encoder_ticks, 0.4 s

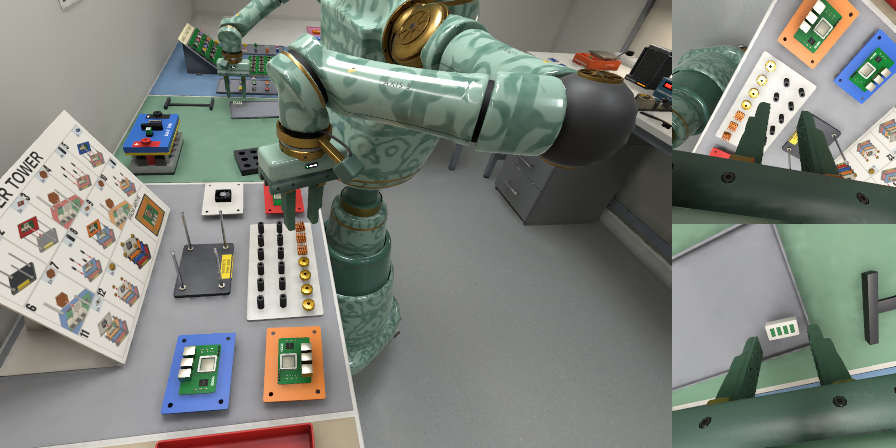R joints 62 90 -98 87 -104 60 -97, 287 -596 915, 0 0 -100, 98 -21 0, 45. L joints 40 95 -36 133 127 -106 -6, 292 391 1125, 0 -1 -100, 98 19 0, 28. Torso joints 441. Base. Camera 407 806 1488, -29 -70 -65, -95 31 9
2756,3068,935,3039,861,2735,944,45,2500,3129,1634,3559,3493,844,1983,28,441,0,0,2048

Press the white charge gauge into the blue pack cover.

2735,3043,923,3011,882,2697,949,45,2500,3129,1634,3559,3493,844,1983,28,441,0,0,2048
